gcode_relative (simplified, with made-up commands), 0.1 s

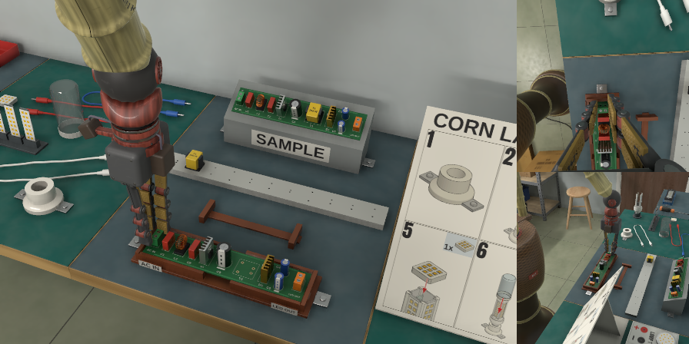R 483 287 905, 0 0 -100, 98 21 0, 21. Camera 54 -182 1520, 66 41 -63, 55 -84 2

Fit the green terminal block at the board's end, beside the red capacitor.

G91 G1 X0.7 Y-0.3 Z0.1 A0.0 B0.0 C0.0 S31.4
